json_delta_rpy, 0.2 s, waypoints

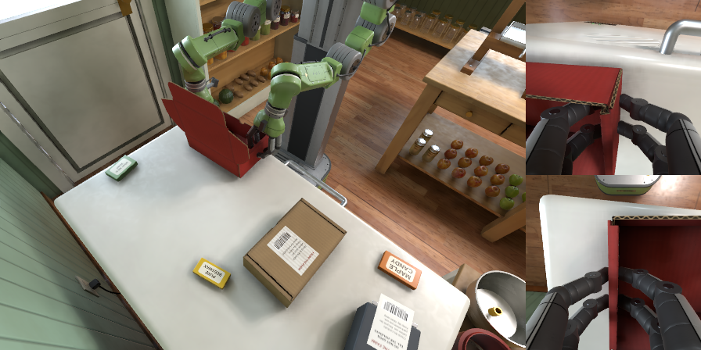R 556 -98 947, 0 1 -100, -3 100 1, 2, tips 19 -8 146, 18 10 146, -18 9 146, -18 -9 146. L 526 127 942, 26 -10 -96, 2 99 -10, 3, tips 18 11 142, 18 -8 141, -18 -9 141, -18 11 142. Base. Camera 1011 468 1623, -49 -32 -81, -61 79 5

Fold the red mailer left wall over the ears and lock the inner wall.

{"right": {"position": {"x": -0.1, "y": -1.0, "z": 0.3}, "rotation": {"roll": -0.2, "pitch": -0.1, "yaw": -0.2}, "grip": 0.00, "thumb": {"thumb_x": 0.0, "thumb_y": 14.5, "thumb_z": -7.5}, "index": {"index_x": 0.0, "index_y": -21.0, "index_z": -11.5}, "middle": {"middle_x": 0.0, "middle_y": -21.0, "middle_z": -11.5}, "ring": {"ring_x": 0.0, "ring_y": 20.5, "ring_z": -11.5}}, "left": {"position": {"x": -0.5, "y": 0.6, "z": -0.4}, "rotation": {"roll": -0.7, "pitch": -0.1, "yaw": -0.2}, "grip": 0.00, "thumb": {"thumb_x": 0.0, "thumb_y": -21.6, "thumb_z": -10.6}, "index": {"index_x": 0.0, "index_y": 27.2, "index_z": -14.9}, "middle": {"middle_x": 0.0, "middle_y": 29.8, "middle_z": -16.4}, "ring": {"ring_x": 0.0, "ring_y": -34.0, "ring_z": -21.4}}, "base": {"forward": -0.1, "left": -0.1, "turn_left": 0.0}}
